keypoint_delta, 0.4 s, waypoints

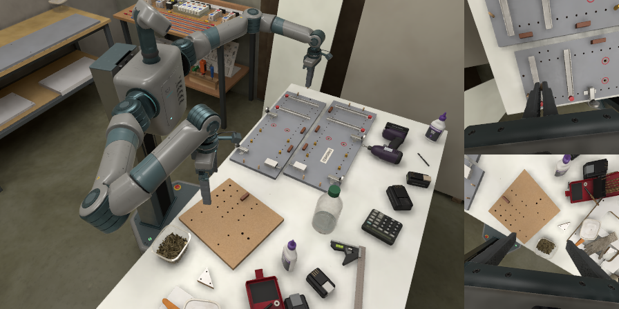R -83 806 665, 0 100 -1, -12 -1 -99, 122. L 396 1013 1530, -1 100 -1, -56 -1 -83, 6. Base. Camera 1971, -1 71 70, 100 2 0

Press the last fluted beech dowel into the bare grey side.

R500500500 L535578549507501505499500496 B500500500
